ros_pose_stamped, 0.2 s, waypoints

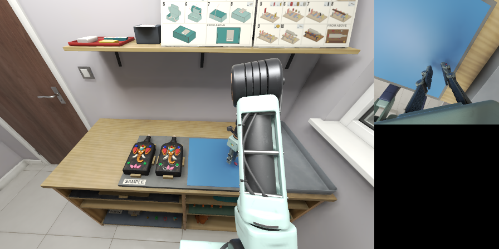R 502 -92 74, -1 1 -100, 63 -78 -1, 28. Base. Camera 5 139 734, 77 4 -64, 5 -100 0
pose: {position: {x: 0.5018, y: -0.0923, z: 0.0738}, orientation: {x: -0.943, y: -0.333, z: 0.001, w: 0.007}}
gripper: {position: 0.0280}
base: {forward: 0.0000, left: 0.0000, turn_left: 0.000}

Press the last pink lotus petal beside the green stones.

pose: {position: {x: 0.5081, y: -0.1180, z: 0.0648}, orientation: {x: -0.903, y: -0.429, z: -0.001, w: 0.001}}
